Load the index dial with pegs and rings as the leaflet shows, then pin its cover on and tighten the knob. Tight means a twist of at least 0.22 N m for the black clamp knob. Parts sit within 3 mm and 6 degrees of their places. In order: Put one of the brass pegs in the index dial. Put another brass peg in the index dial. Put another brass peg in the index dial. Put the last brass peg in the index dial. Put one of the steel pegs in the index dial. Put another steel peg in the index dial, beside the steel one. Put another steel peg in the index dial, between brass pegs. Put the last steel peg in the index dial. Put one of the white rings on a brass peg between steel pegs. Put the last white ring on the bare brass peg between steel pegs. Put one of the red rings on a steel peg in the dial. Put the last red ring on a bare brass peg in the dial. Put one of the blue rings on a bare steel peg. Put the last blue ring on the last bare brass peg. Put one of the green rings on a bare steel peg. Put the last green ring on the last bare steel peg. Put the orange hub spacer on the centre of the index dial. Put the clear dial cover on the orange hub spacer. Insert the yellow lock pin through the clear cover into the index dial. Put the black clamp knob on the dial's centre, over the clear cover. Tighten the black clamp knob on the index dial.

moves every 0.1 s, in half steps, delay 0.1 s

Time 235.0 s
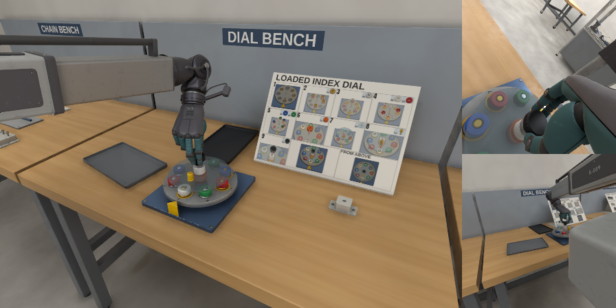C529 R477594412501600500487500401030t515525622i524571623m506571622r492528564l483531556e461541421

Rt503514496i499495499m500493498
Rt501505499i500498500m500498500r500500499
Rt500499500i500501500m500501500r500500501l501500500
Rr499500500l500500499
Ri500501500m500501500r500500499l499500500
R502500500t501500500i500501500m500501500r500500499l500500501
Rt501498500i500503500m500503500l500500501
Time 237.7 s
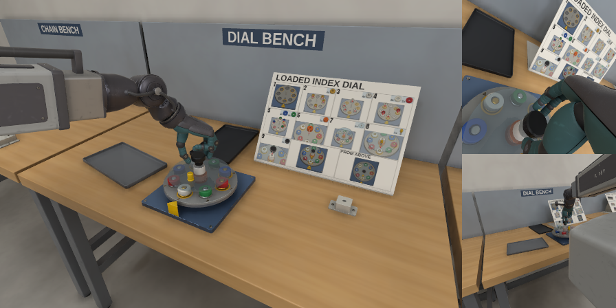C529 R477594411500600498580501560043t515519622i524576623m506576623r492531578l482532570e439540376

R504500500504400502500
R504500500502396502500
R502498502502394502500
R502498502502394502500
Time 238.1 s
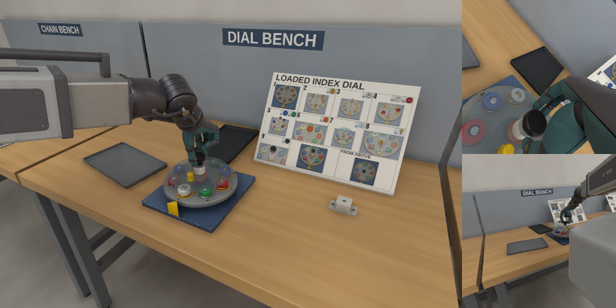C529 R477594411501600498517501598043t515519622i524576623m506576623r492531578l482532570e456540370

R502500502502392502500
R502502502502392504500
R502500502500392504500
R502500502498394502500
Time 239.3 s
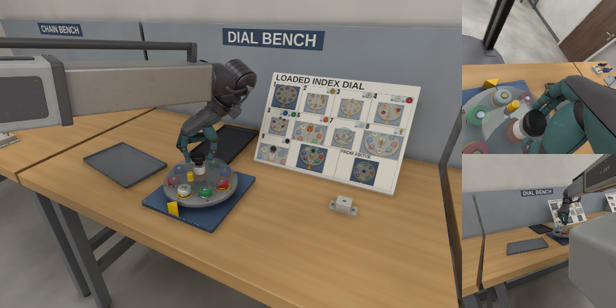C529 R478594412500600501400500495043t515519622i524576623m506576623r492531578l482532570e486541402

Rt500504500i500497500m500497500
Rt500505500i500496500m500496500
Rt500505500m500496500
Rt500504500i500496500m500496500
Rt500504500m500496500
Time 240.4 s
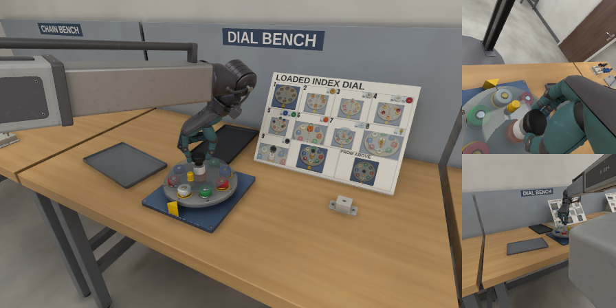C529 R478594412500600500400500494031t515525622i524572623m506571622r492530575l482532567e486541402

R500500500500524500500r500499496l501499496
R500500500500546500500m499490497r500499496l501499496
R500500500500566500500r500499496l500499496
R502500500500584500500m500491497r500499496
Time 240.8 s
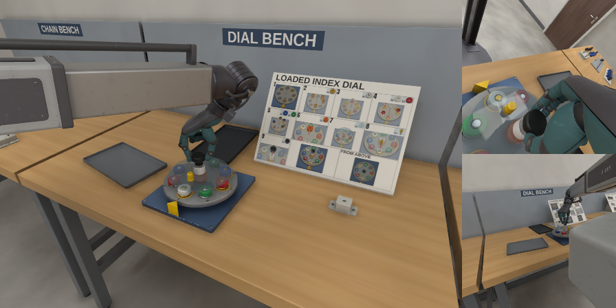C529 R477594412500600500402500519031t515525622i524572623m506571623r492529570l484530561e486541397

R500500500500598500500t502516496i499492499m500492498r500499496l500500498
R500500500500606498500t501515496i499493499r500500496l500501498
R500498500500608498500
R502500500502606500500t502515496i499494499m500493498r500500497
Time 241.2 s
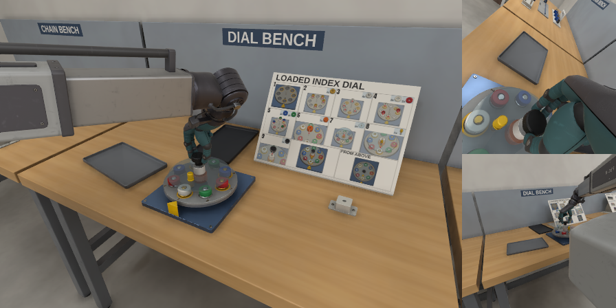C529 R477594412500600499432501574031t515525622i524571623m506570623r492528566l483530558e478541381

R502500500502606498500t502514496m500494498r500500497
R500500500500608498500i499495499
R500500502500608498500t501513496
R500498502500604498500
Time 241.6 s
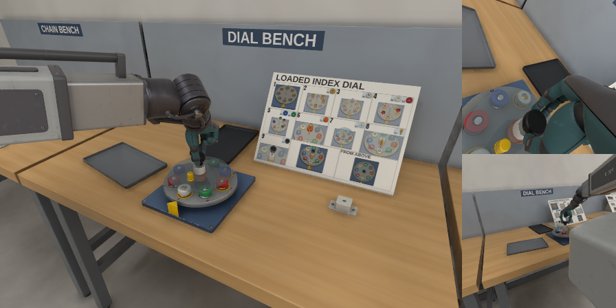C529 R477594411499600499506501600031t516525622i524572623m506570623r492528564l483531557e460540370

R500498502500600498500t501516496i499494499
R500500502500598498500t501518495i499492499m500492498
R500500504498596498500
R502500504498596498500t502518495
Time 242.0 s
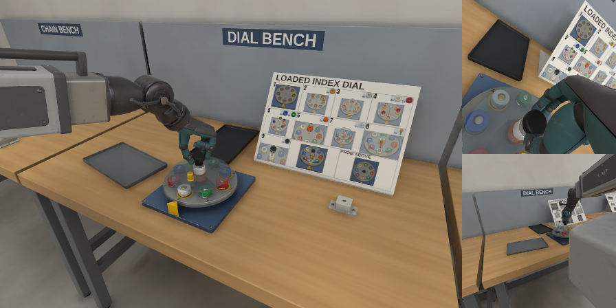C529 R477594411498600500579501561031t514525622i524571623m506570623r492528564l483531557e442540374

R502500504498602498500t503517495
R502500502498606498500t504516496i499494499m500493498
R504500502496608500500t504514496i499495499m500494498
R504502502496606500500
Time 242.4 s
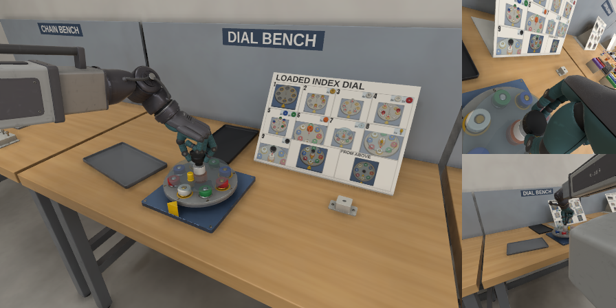C529 R477594411499600501599501488031t514524622i524571623m506570623r492528564l483531557e434540389

R503502504496606500500t503514496
R504500502498608502500t503516496
R504502502498608502500t504517495i500494499m500493498
R504502502496604502500t504518495
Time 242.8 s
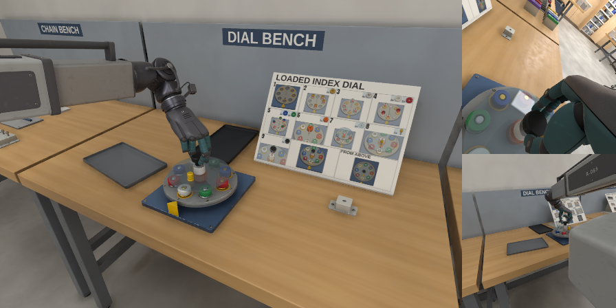C529 R477594411500600502561501420031t514524622i524571623m506570623r492528564l483531557e441540409

R504500502498594502500
R506500501498580502500i499493499m499492498
R506500501498560502500
R504500500500540502500
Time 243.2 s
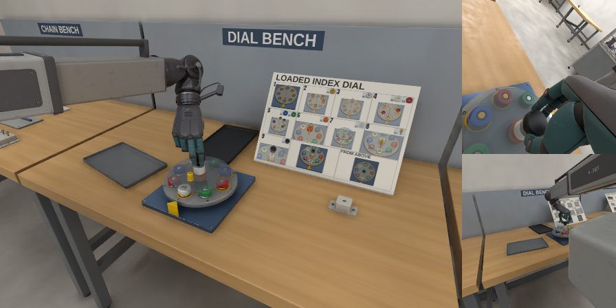C529 R477594412501600501505501400031t514525622i524571623m506570623r492528564l483531557e456541420

R504500500500520502500
Rt505516496i499493499
hold
hold
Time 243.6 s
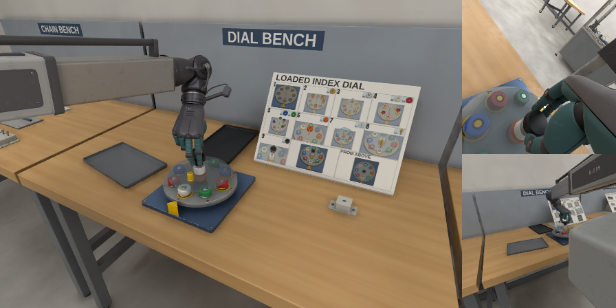C529 R477594412501600500487500401031t514525622i524571623m505571623r492528564l483531557e461541421

Rt503510497i499496499m500495498r500500499
Rt501502500i500499500m500499500r500500499
Rt500499500i500501500m500501500r499500500
Rr499500500
Rt500499500i500501500m500501500r500500499
Ri500501500m500501500r500500499
Rt501497500i500504500m500504500
Rt501496500m501505500r500500503l500500505
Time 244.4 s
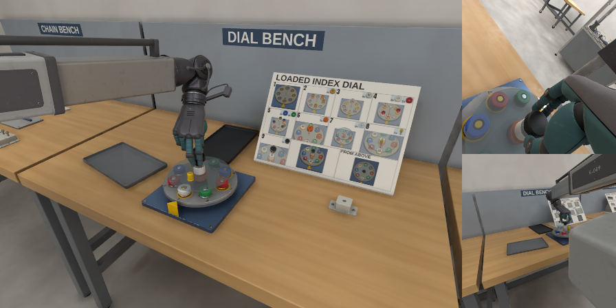C529 R478594412500600500487500401036t513522622i524573623m505573623r492528564l483531557e461541421

Rm501503500r499502509l500500506
R500500500t501498500l500501509
R500500500500496500500r500501504l500500505
R500500500500482500500r500501503l500500502
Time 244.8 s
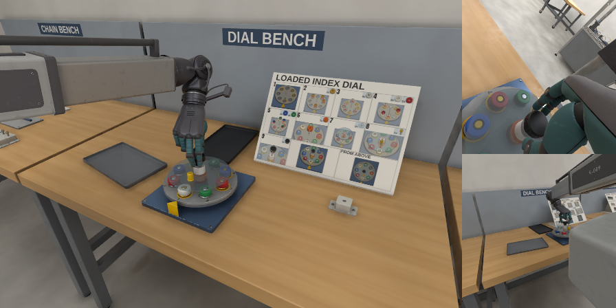C529 R478594412500600500487500401043t514519622i524577623m506577623r492530572l482531563e461541421

R500500500500464500500r500501503l500501502
R500500500500442500500l500501502
R500500500500422500500r500501503l500501506
R500500500500406500500
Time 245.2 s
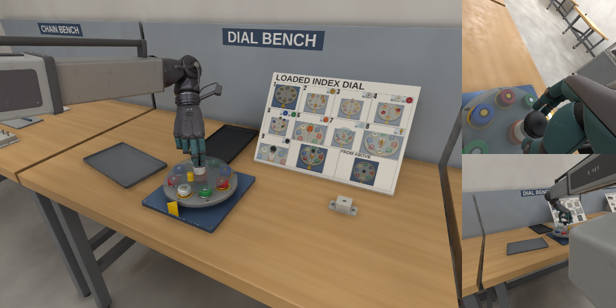C529 R477594412500600500513500401043t515518622i524577623m506577623r492531576l482532566e455541419

R500500502500396498500l500501502
R500500500502392498500l500501501
R500500500502394498500
R500500500502394498500l500500501
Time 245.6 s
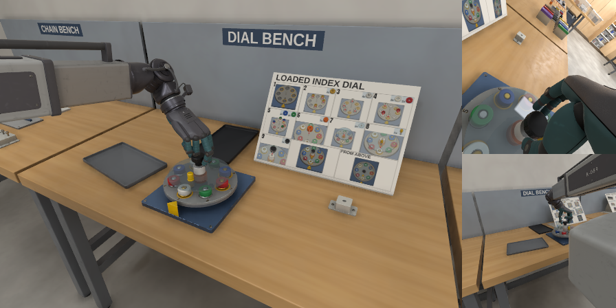C529 R477594412499600500577501437043t515518622i524577623m506577623r492532578l482532570e439541407

R500498500502392498500
R500498500502392498500
R502498498502394498500
R502500498502398498500
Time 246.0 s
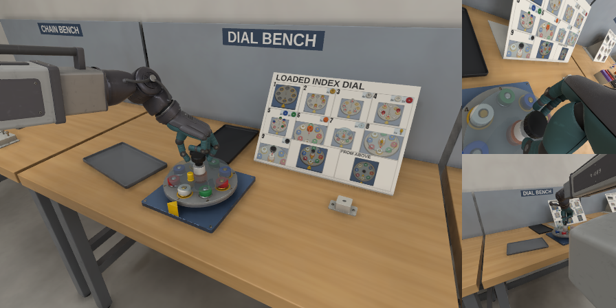C529 R477594412499600499599501512043t515518622i524577623m506577623r492532578l482532570e434540387

R502500498504402500500
R504498498504404500500
R504498500504404500500
R504500500502400500500
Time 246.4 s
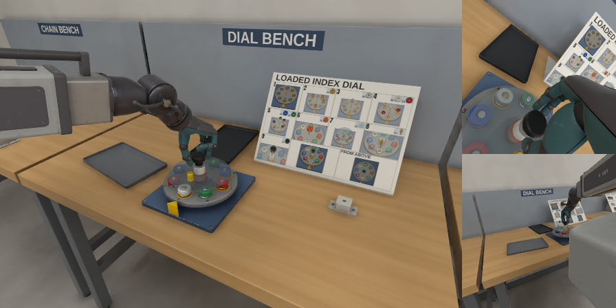C529 R477594411500600499557501582043t515518622i524577623m506577623r492532578l482532570e443540373

R504500502502396502500
R504500502502394502500
R504500502502392502500
R502500502502392504500
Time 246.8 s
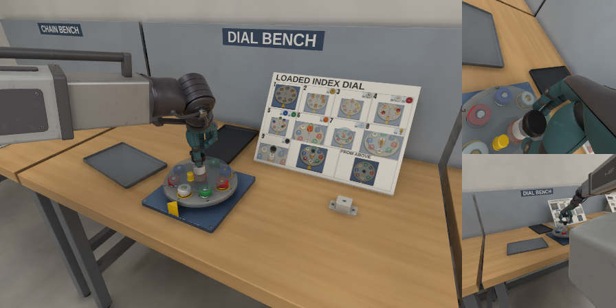C529 R477594411502600499483501599043t515518622i524577623m506577623r492532578l482532570e462540371

R502500500500392504500
R502500500500392502500
R502500502500394502500
R502500502498402504500
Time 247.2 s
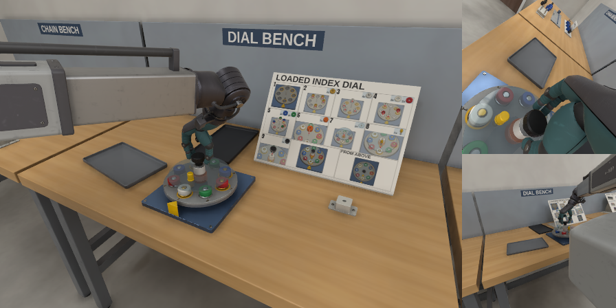C529 R477594411502600501417501556043t515518622i524577623m506577623r492532578l482532570e480541383

R502500502498412504500
R502500502498432502500
R500498502498452502500
R500498502498472502500
